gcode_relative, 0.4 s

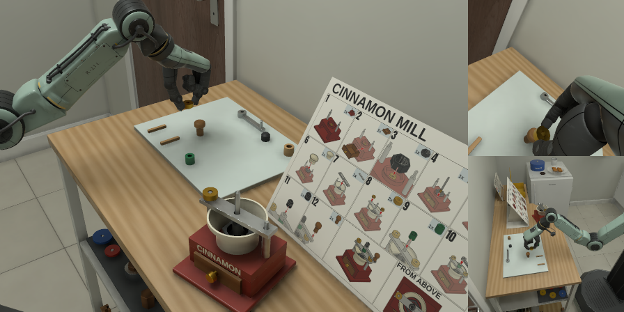R 674 -207 112, 1 0 -100, 100 -7 1, 8, tips 20 38 148, 21 78 150, 8 52 78, -14 50 69. Base. Camera 47 -1087 668, 55 63 -55, 75 -66 0

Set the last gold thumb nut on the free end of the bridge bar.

G91 G1 X-31.1 Y-76.3 Z41.4 A0.1 B0.3 C-4.0 S0.0
M100 (middle) 0.0 1.0 -0.7
M100 (ring) 0.0 2.1 -1.0
